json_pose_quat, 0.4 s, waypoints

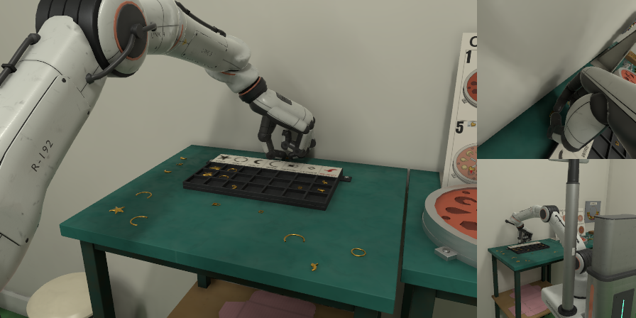R 848 81 854, 12 7 -99, 54 -84 1, 0, tips 24 54 155, 26 77 157, 9 63 91, -14 59 82, -31 59 74. Base. Camera 16 -345 1198, 78 53 -34, 56 -83 -2
{"arm": {"position": [0.848, 0.081, 0.854], "rotation": [0.016, -0.956, -0.284, -0.066], "gripper": 0.000, "thumb": [0.024, 0.054, 0.155], "index": [0.026, 0.077, 0.157], "middle": [0.009, 0.063, 0.091], "ring": [-0.014, 0.059, 0.082], "little": [-0.031, 0.059, 0.074]}, "base": [0.000, 0.000, 0.000]}

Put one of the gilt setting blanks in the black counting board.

{"arm": {"position": [0.846, 0.080, 0.867], "rotation": [0.016, -0.955, -0.288, -0.065], "thumb": [0.025, 0.056, 0.153], "index": [0.026, 0.074, 0.156], "middle": [0.009, 0.063, 0.094], "ring": [-0.014, 0.059, 0.085], "little": [-0.030, 0.058, 0.076]}}
